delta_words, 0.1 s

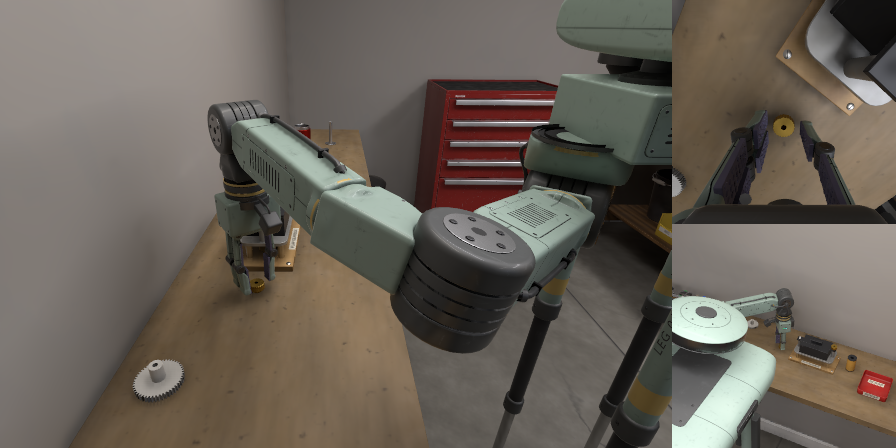R -133 372 538, 0 100 0, 80 0 60, 38. Base. Camera 406, 0 46 89, 100 -1 0

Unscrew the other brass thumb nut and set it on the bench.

R up 39 away 13 cw 17 B500500500
